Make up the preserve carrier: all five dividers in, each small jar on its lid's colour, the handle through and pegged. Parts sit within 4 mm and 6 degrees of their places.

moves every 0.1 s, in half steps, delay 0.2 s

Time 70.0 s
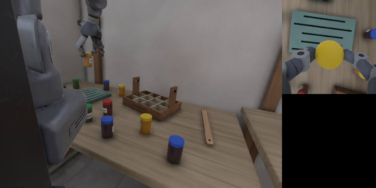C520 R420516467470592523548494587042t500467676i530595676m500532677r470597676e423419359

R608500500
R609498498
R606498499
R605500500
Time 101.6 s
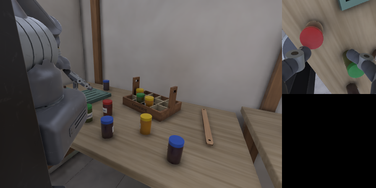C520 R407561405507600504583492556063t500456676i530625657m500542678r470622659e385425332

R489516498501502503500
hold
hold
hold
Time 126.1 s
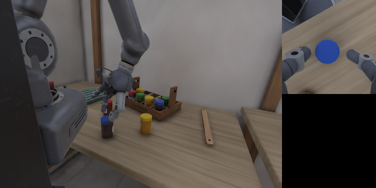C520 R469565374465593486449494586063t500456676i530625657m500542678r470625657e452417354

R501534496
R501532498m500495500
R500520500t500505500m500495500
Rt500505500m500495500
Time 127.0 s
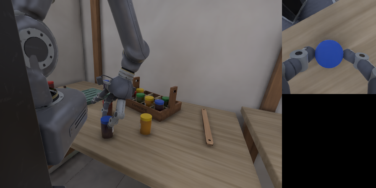C520 R469572373465592485448494585047t500464676i530625657m500534678r470625657e456420360

Rt500525492i500492506m500462485r500493506
R500496500i500492506r500492506
R502484504500502500500t500526492i500492506m500463486r500492506
R508468513500504500500i500492505r500492506
R521458538500508500500i500492505r500492505
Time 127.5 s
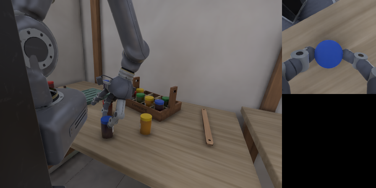C520 R469572373465592485448494585043t500465675i530617663m500531677r470617663e455420360

R535454564500512500500t500525492i500492505m500463485r500492505
R545456580500516500500i500492505r500492505
R548460587500518500500i500492505r500492505
R550464588500516500500i500492504r500492504
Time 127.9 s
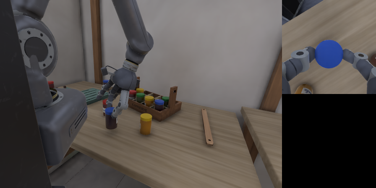C520 R474563381464593488453494588043t500465675i530608669m500532678r470607670e454418357

R549464590502516501500i500492504
R549466590502518501500e512524539
R551468589500518500500i500496502r500496501
R550470591500516500500
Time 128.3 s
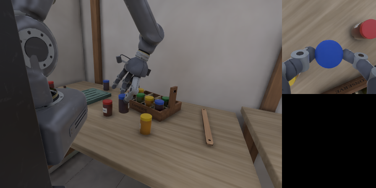C520 R484555401463592492465494593043t500465675i530599674m500532678r470598675e456421362

R550470591502516501500
R551472589503518499500
R550474591501518498500
R549476593501516498500
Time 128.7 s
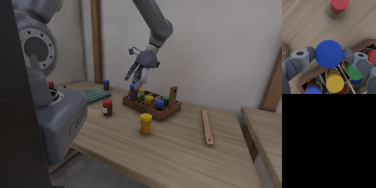C520 R494549419462592496476494597043t500465675i530595676m500532678r470594676e460428372

R552482592503516499500
R551492586502518501500
R546504579502516501500
R532516557503512499500e520546532
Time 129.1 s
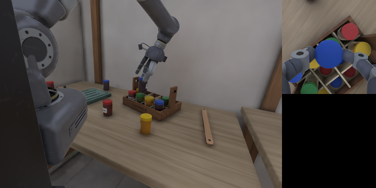C520 R507543442462592501490494599043t500465675i530595676m500532678r470594676e466438381

R516522530503508499500
R505514511
hold
R501500498
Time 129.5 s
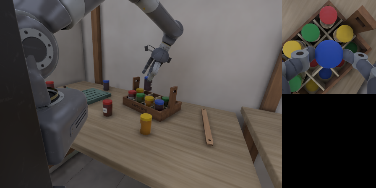C520 R514546455461592505499494600043t500465675i530595676m500532678r470594676e472449389

hold
R500502500
R500516500
R501536498
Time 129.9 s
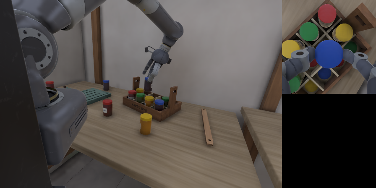C520 R514547455462592506500494600043t500465675i530595676m500532678r470594676e472449389

R501558498
R501570498499500497500
R501566498
R500554500
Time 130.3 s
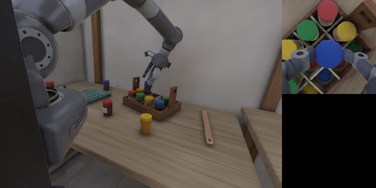C520 R514552455462592506500494600043t500465675i530595676m500532678r470594676e473452391

R500538500
R500524500
R500512500
R501506498
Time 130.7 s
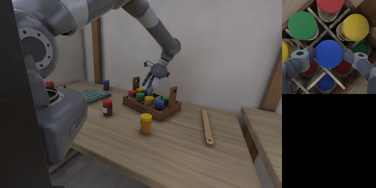C520 R515567455463593505499494600043t500465675i530595676m500532678r470594676e475457394

hold
hold
R498502499500496500500t500519494m500471490
R498502499500494500500t500506499m500490498
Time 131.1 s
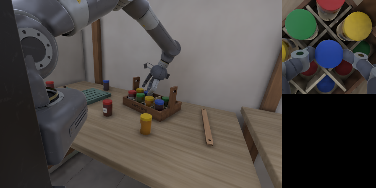C520 R515569455463593506500494600043t500465675i530595676m500532678r470594676e475458394

R500502500500496500500t500499500m500501500
R500500500t500498500m500502500
R500484500t500496500m500502500
R497464501500498500500t500496500m500503500
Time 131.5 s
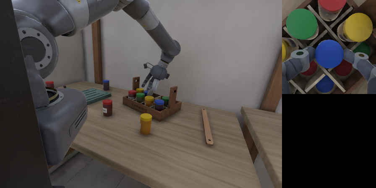C520 R515569455463593505497494600045t500465675i530595676m500533678r470594676e475458394

R491436499501496498500t500491500i500514493m500508500r500514493e479468488
R479416496501494496500t500493500i500520489m500507500r500517491
R452416492500492493500i500522486r500521488
R428428489500490493500i500516489r500515490
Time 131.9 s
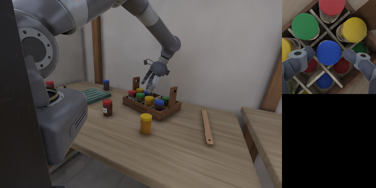C520 R514561455463593504495493600054t500460675i530597675m500538678r470596675e473454393

R411450486499490494500i500511491r500512492
R401470483499490494500i500507494r500509493
R396486484500490493500r500506495
R394494483500490493500i500505496
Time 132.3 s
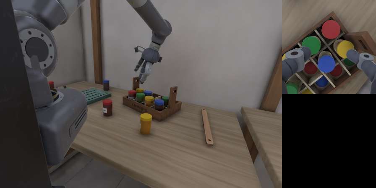C520 R500546453468595503488493599063t500456675i530622660m500542678r470618662e460439385

R394502483499490494500r500503497e436466470
R394508483500490493500r500504496
R394512483502490494500i500501499
R395514481502490494500
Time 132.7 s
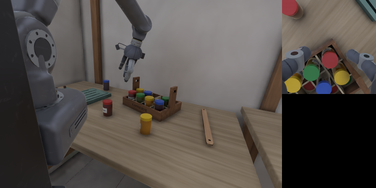C520 R477544449473596501481493598063t500455675i530623658m500542678r470621660e446429377

R397516482502490494500r500503497
R396516484502490494500
R397516482502492494500
R397516482502492494500r500503497
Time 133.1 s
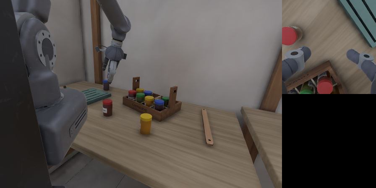C520 R453548445478598501473493596063t500455675i530625657m500542678r470621660e435424370

R397516482502490494500
R397518482502490494500e454496482
R397516482502490494500r500503497
R395516481502490494500
